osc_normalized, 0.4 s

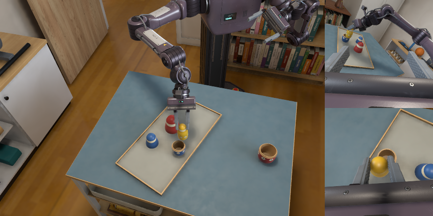R 637 -430 148, 62 -16 -77, -26 -97 0, 32. L 365 -6 330, 28 -96 -7, -87 -28 41, 110. Base. Camera 1288 -590 1071, -64 9 -76, 23 97 -8

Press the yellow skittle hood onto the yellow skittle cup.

[0.139, -0.144, -0.023, 0.000, 0.000, 0.000, 0.63, 0.000, 0.000, 0.000, 0.000, 0.000, 0.000, -1.00, 0.000, 0.000, 0.000]
